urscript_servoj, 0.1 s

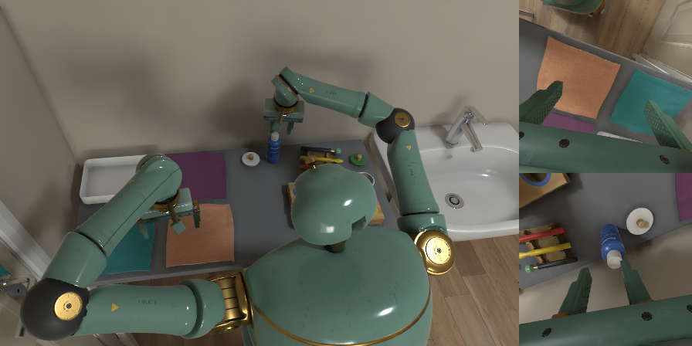R joints 133 11 -97 71 -116 114 -140, 634 -51 166, 19 -7 -98, 31 95 0, 40. L joints 31 128 13 134 164 -98 71, 360 313 181, 0 0 -100, 0 100 0, 110. Torso joints 138. Base. Camera -128 279 996, 58 -21 -79, -27 -96 6
servoj([2.3180, 0.1897, -1.6916, 1.2421, -2.0303, 1.9835, -2.4500]) # right
rq_move(162) # right
servoj([0.5478, 2.2333, 0.2231, 2.3333, 2.8637, -1.7075, 1.2305]) # left
rq_move(0) # left
set_torso([0.138])
set_base([0.000, 0.000, 0.0000])

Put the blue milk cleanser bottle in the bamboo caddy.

servoj([2.2979, 0.1533, -1.7003, 1.1892, -2.0466, 1.9466, -2.4654]) # right
servoj([0.5479, 2.2328, 0.2230, 2.3330, 2.8646, -1.7075, 1.2302]) # left
